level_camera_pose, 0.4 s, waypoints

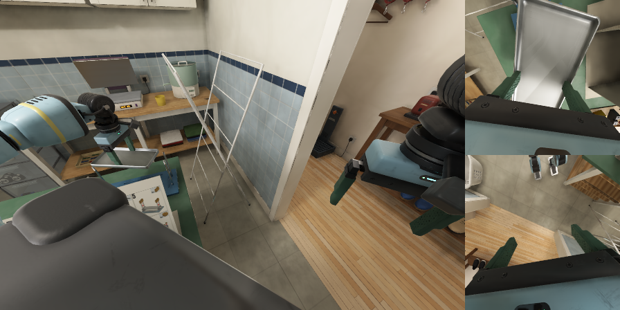R 247 247 144, 0 100 0, -89 0 46, 110. L -432 403 479, -1 100 0, -5 0 -100, 84. Base. Head 27 40. Camera 1440, 0 64 77, 100 0 0
R562562286500600500411500546110 L392601370499600500495500400084 B500500500 E500500

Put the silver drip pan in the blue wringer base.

L391611367499600499522499403088
